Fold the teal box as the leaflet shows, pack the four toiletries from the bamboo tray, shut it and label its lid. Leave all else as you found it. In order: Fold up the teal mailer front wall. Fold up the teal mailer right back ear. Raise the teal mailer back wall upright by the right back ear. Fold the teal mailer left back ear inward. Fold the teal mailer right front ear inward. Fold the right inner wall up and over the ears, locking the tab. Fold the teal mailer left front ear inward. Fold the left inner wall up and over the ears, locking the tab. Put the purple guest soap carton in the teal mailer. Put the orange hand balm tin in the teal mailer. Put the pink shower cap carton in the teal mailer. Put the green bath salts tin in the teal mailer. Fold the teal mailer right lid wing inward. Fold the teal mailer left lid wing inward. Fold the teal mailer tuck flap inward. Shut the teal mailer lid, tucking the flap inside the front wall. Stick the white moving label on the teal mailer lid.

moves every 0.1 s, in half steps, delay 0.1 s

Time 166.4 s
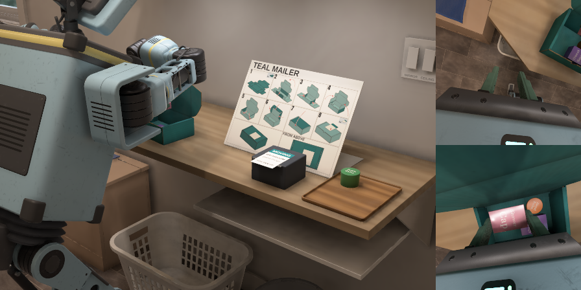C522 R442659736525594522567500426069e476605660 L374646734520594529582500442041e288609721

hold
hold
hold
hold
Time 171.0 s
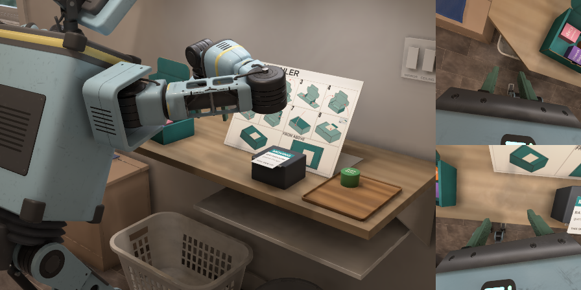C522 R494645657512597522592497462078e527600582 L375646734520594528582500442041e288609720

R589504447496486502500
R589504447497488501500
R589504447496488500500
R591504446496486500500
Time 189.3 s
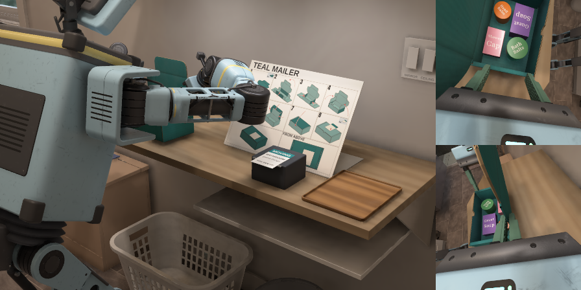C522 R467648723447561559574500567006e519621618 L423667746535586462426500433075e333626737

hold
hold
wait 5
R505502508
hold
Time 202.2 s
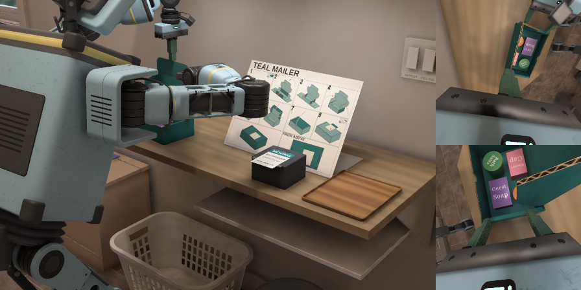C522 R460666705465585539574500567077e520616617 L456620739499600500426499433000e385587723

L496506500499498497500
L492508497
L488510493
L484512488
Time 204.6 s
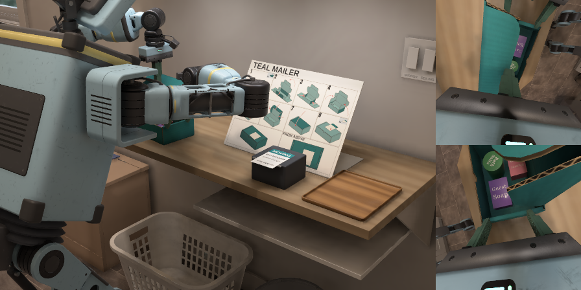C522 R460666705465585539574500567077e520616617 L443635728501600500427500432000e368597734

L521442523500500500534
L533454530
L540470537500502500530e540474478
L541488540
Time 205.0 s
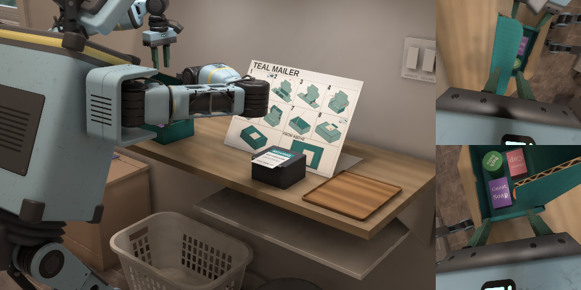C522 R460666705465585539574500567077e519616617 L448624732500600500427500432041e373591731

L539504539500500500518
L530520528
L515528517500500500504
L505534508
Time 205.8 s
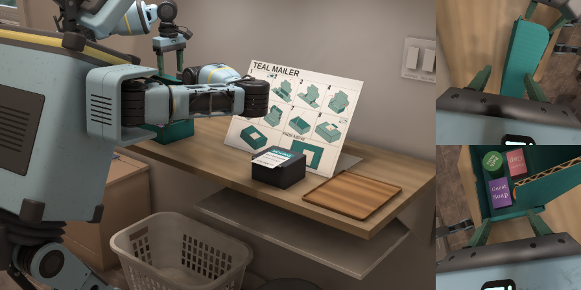C522 R460666705465585539574500567077e519616617 L454632738500600500426500432070e380594728

L497538498500500500480
L489532491e481510512
L483524485
L487514490
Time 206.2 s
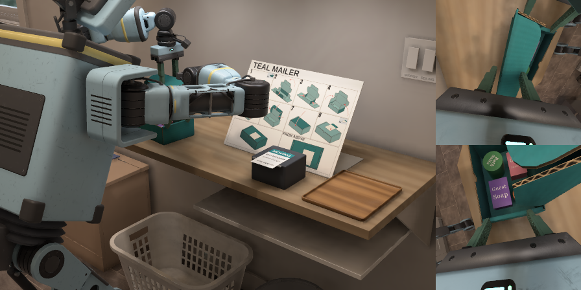C522 R460666705465585539574500567077e520616617 L452639735500600500427500432048e377597730

hold
hold
hold
L489514491500500500493
L477524481
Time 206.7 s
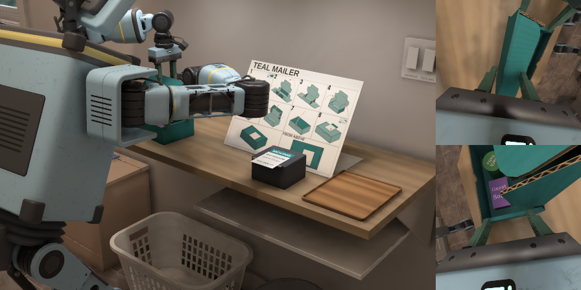C522 R460666705465585539574500567077e520616617 L450639734500600500427500432048e375598731

L475528480
L480528483498500499497
L481530486501500498500
L482530487506500494500
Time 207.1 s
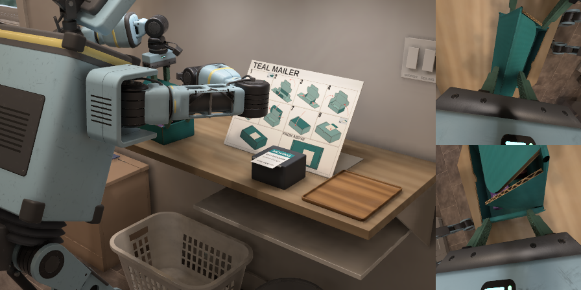C522 R460666705465585539574500567077e520616617 L445643729501600500426501432039e369601734

L484530488513500487500
L486532489518500478500e451510514
L485532490520498475500
L486532492522498476500
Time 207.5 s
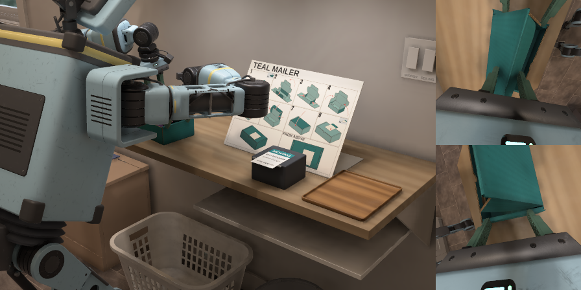C522 R460666705465585539574500567077e520616617 L441649726512599511427516433039e360603737

L488532493522500476500
L490532494522500476500
L493532496522500476500
L495534497522500476500
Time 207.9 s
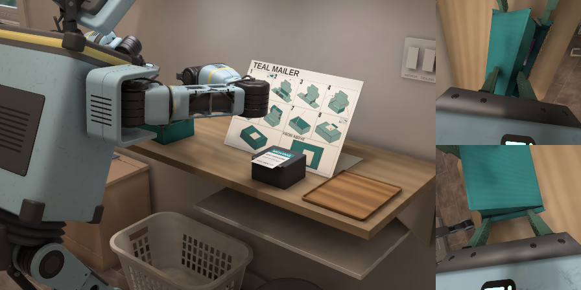C522 R460666705465585539574500567077e520616617 L438654723530591528433541438039e351607739

L496534500523500474500
L497532498518500478508
L497522498501500498500e494504501
L497510501484500518500
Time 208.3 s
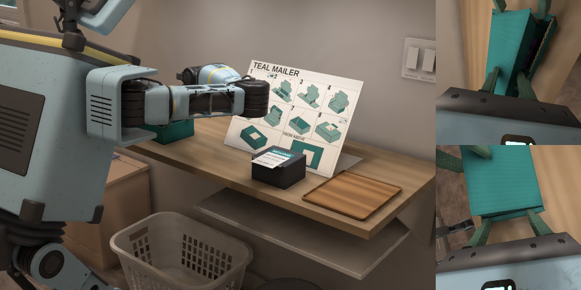C522 R460666705465585539574500567077e520616617 L437661721546578542442562447046e346614739

L497504501476500527500
L497504501473500528500
L499504502473500528500
L499504502475498529500
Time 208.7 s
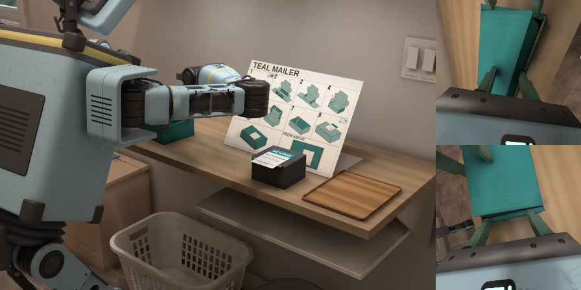C522 R460666705465585539574500567077e520616617 L435661720532590529434544439048e349610739

L500506500475500529500
L498510499474500526500
L500512500475500525500
L500512500479500522500
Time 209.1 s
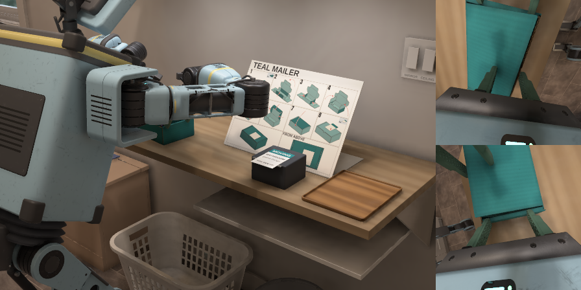C522 R460666705465585539574500567077e520616617 L435662720513599512428517433047e355609738

L499512502484500518500
L501512503486500515500
L501508503492500509500
hold
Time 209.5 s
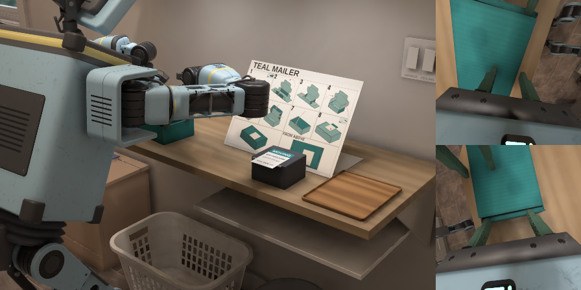C522 R460666705465585539574500567077e520616617 L434664719499600499427498432047e360610737

L502504504
hold
hold
L502508504
L502510504
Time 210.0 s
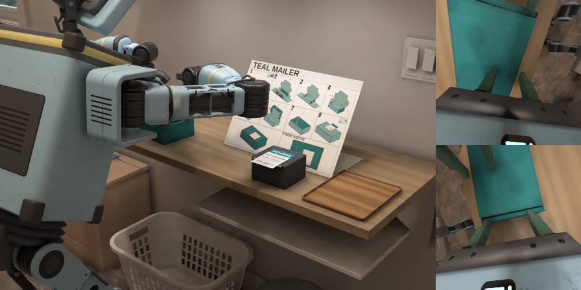C522 R460666705465585539574500567077e520616617 L434664719498600498427497432047e360610737

L502512504
L502512504
L502512504
L502512504
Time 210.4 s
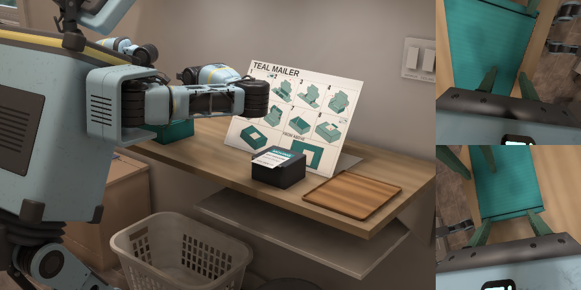C522 R460666705465585539574500567077e520616617 L434666719498600498427497432047e360611737

L502514504
L502514504
L502502504
hold
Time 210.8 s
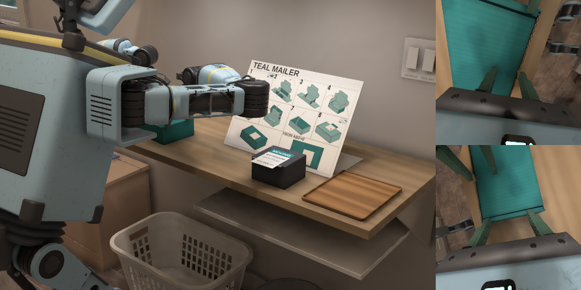C522 R460666705465585539574500567077e520616617 L434667719498600498427497432047e360612737

hold
hold
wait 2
R506502494493500493500 L501472503
R512468489491500492500 L501440503
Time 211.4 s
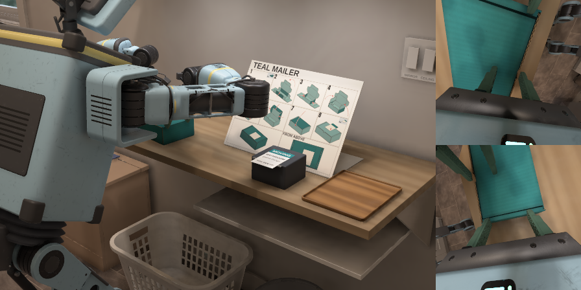C522 R460666704465585538574500567077e520616617 L434666719497600498427496432047e360612737

R506428494 L502424501
R499418497 L498430499
R498450499498498499500 L498458499
Re498484503 L500488500
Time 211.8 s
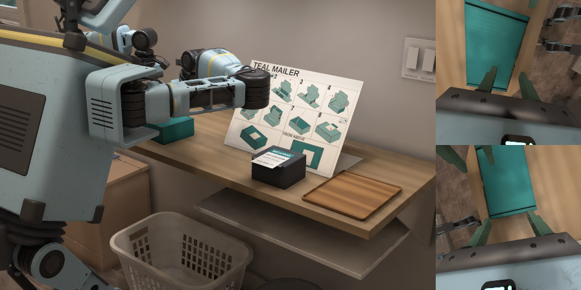C522 R461653703468588536574500567077e520610618 L434651720498600498427497432047e361605737

R502502501
R502500501
hold
hold
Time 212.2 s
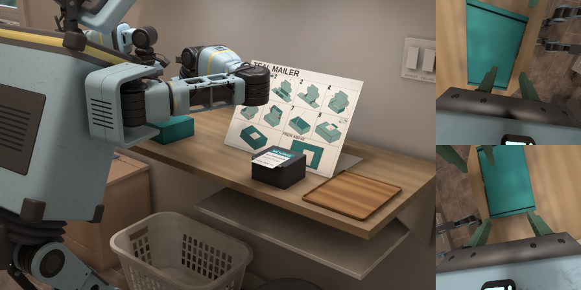C522 R461652703468588535573500568077e520608618 L435650720497600498427496432047e361604737

R498500499
R498500496
hold
hold
hold
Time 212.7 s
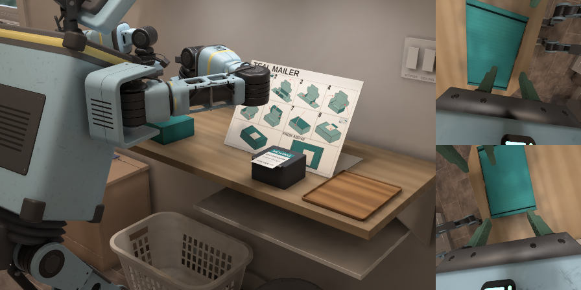C522 R461652703468588535573500568077e520608618 L435650720497600498427497432047e361604737

B498500497
B490500485
B478501467
B468501452
L497496494 B463502445
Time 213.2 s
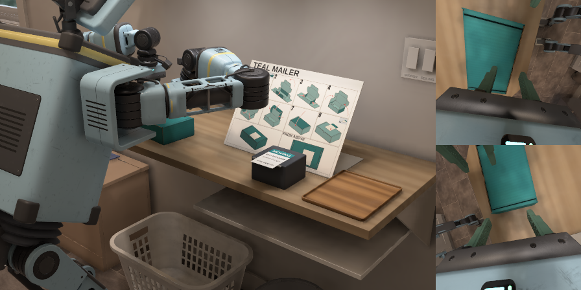C522 R463653696469588536577501564077e517608608 L438651714497600497424496436047e364604734

B465502449
B474501461
B487500479
hold
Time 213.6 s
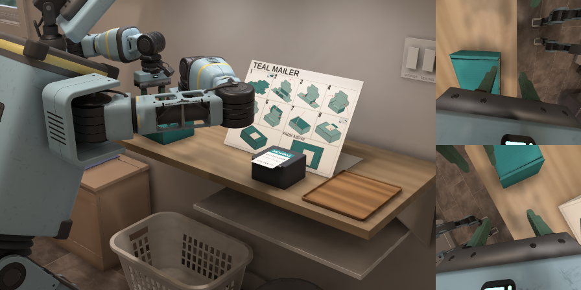C522 R466652670475588541585500552077e507608576 L443650692497600498415497448047e375604724

hold
hold
hold
hold
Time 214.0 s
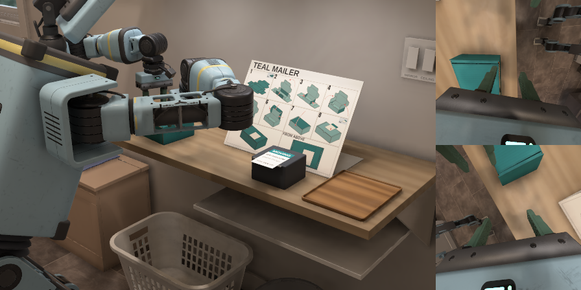C522 R467652670475588541586500551077e506608574 L444651692497600498414496449047e375604723

hold
hold
E503500
E521500
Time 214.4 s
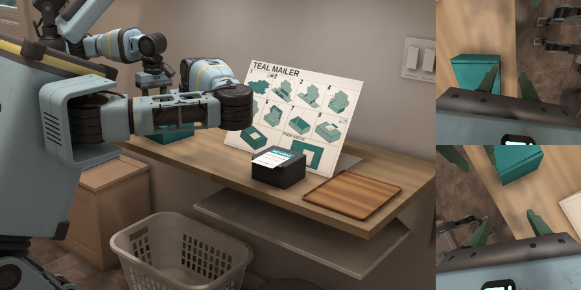C522 R466652669475588541586500551077e506608574 L444650692497600498414496449047e375604723

E549500
E575500
E584500
E570500
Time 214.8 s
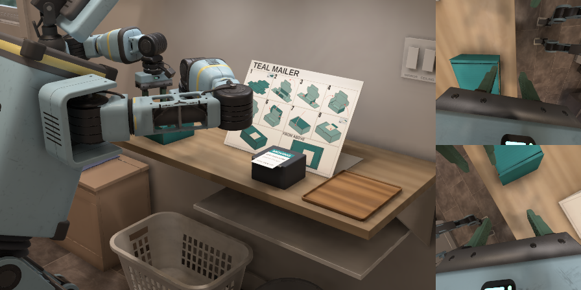C522 R466652669475588541586500551077e506608574 L444650691497600498414496449047e375604723

E543500
hold
hold
hold
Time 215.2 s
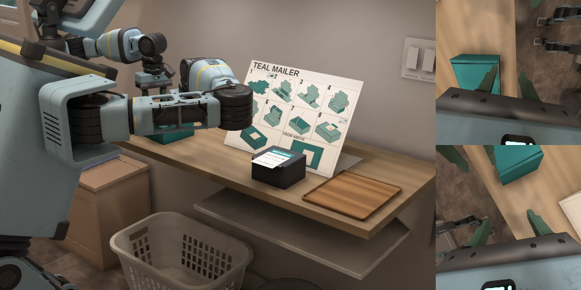C522 R466652669475588541586500551077e506608574 L444650692497600498414496449047e375604723

hold
hold
hold
R523500473505498486495 L491498541498496496493
R548500444512496473490 L481498584497492492485
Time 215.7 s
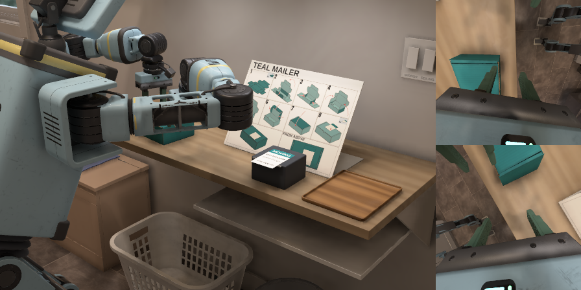C522 R467652669477588541586499551074e506608574 L444650692497600498414497449047e375604723

R557500435513494469500 L475498598496492490500
R557502435512494467495 L475498598496492490491
R558502437512496467500e500494414 L478500598496492490500e442502517
R558502437512496467495e494494414 L478498598496492490492
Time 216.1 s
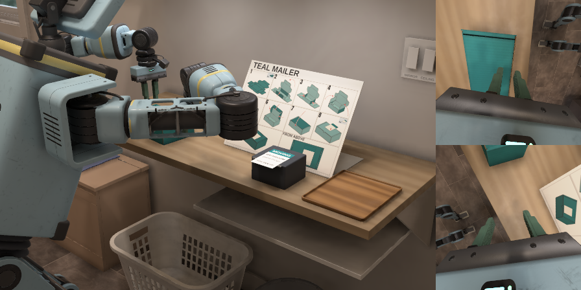C522 R480652654496587550580473553062e508607557 L439650714505600495418501443023e362606729

R557502435512494470500 L477496597497492492500
R557502435512494470495 L477498597497490492493
R558502437512494467500 L477500597497490489500
R557502438512496467495 L477500597497492489493
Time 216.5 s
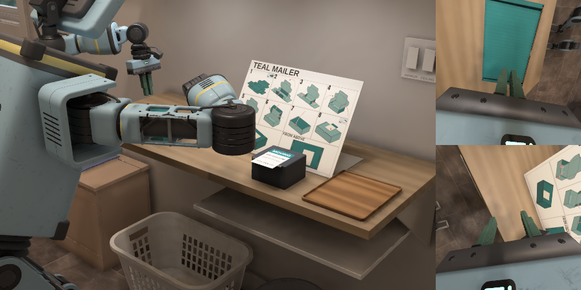C522 R493653640514580558569449552052e506607536 L433649736513599492422505437007e352607731

R555502437513496469500 L477498597497492492500
R557502435513494469495 L479498591497492492500
R557502435512494467500 L488498555e494494500
R558502437512496467496 L498500517501498499500
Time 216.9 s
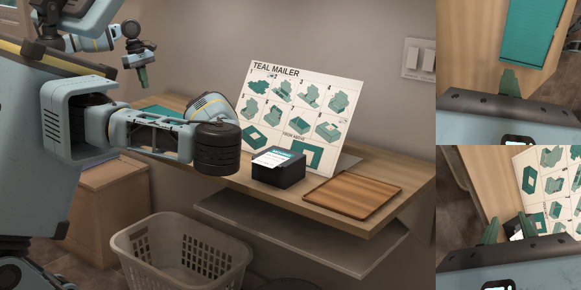C522 R505653626530568567551429549042e497610515 L428649756520597490426508433000e347608731

R558500437512496470500
R555500439512496470497
R546506450512496473500
R533510465509496479500
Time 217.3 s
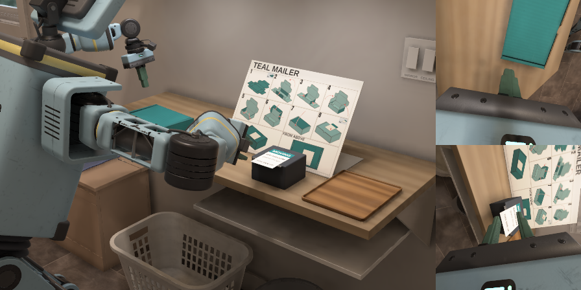C522 R517653612542553574531415543035e485609498 L428649756520597491427509433000e347607732

R522512480510498484500
R513514493514500488500
R507516498515502490500
R504516501515502490500
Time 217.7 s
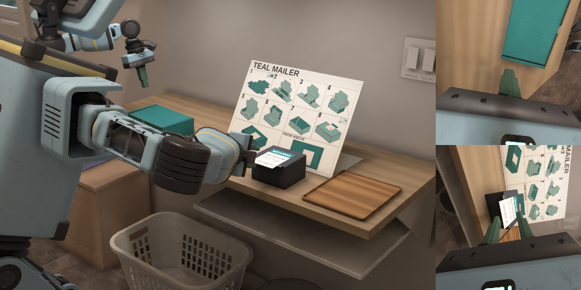C522 R522656609547540579521409535035e480609494 L428649756520597491427509433000e347607732

R504518501515500490500
R506520503515500490500
R504522504518500490500
R503522506518500490500
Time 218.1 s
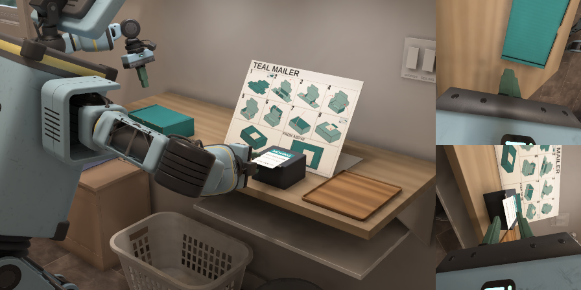C522 R523661609550527582514404523035e482611495 L428649756520597491426509433000e347607732

R500516506514498491500
R497506503507498496500
R499500501
L497500500
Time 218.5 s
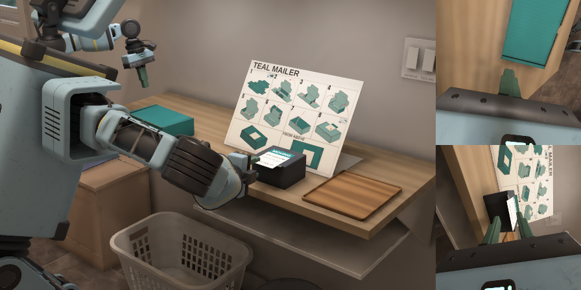C522 R523663610550517585509402515035e485613499 L429649756520597491426509433000e347607732

hold
hold
R504500507500500500497
R509500517500500500494
